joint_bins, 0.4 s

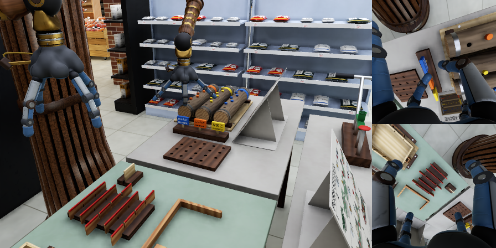R joints 91 60 -102 125 59 -97 -55, 474 -422 339, 0 0 -100, 0 100 0, 195, tips 0 -110 179, 109 0 179, 0 109 179, -109 0 179. L joints 59 75 -138 115 50 -58 18, 444 270 147, 0 0 -100, -54 84 0, 31, tips 0 28 179, 146 0 157, 0 -23 178, -146 0 157. Torso joints 642. Base. Camera 1100 -882 621, -45 79 -41, 87 48 -2

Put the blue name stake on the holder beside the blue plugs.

128 128 128 128 128 128 128 255 128 128 128 128 128 128 128 128 128 128 128 128 113 122 130 120 129 127 85 33 128 127 128 128 128 128 128 129 128 129 128 128 129 128 128 128
